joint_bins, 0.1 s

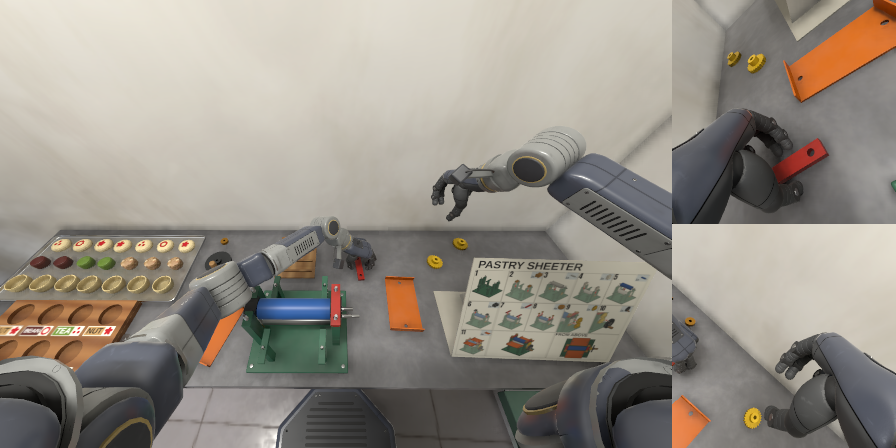R joints 68 93 -79 104 79 -67 28, 511 -269 1141, 0 0 -100, 98 18 0, 41, tips 15 19 125, 24 74 126, 6 75 126, -10 40 66, -21 39 59. L joints 1 53 -67 43 81 -52 -59, 531 -84 835, 1 0 -100, -10 99 0, 38, tips 15 -20 125, 24 -73 125, 6 -73 126, -10 -40 66, -21 -39 59. Torso joints 668. Base. Head 0 48. Camera 112 -1 1528, 67 0 -75, 0 -100 0

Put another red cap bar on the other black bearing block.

128 128 128 128 128 128 128 109 128 128 128 128 128 128 128 128 128 128 128 128 128 128 128 128 128 128 128 128 128 128 76 128 121 128 128 134 128 128 135 128 128 128 128 128 128 128 128 128 128 128 128 128
